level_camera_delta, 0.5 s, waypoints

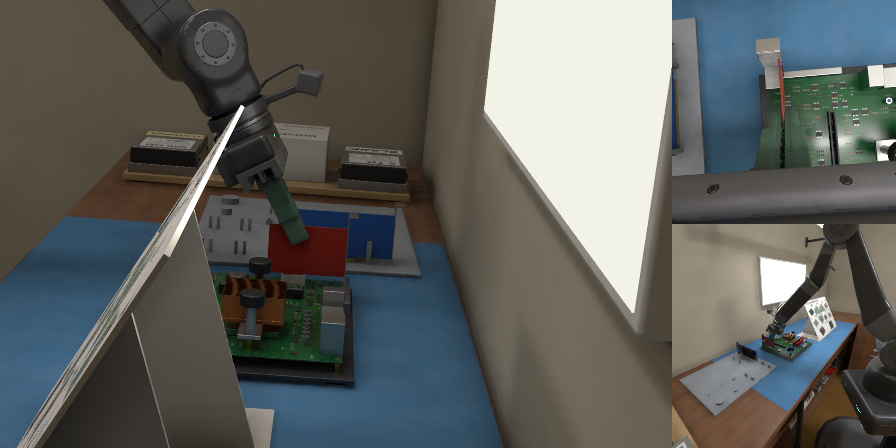R -19 330 1197, 49 87 0, 0 0 -100, 1. Base. Camera 1171, 2 26 97, 100 -7 0

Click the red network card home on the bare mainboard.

R500500500500500500511 B500500500
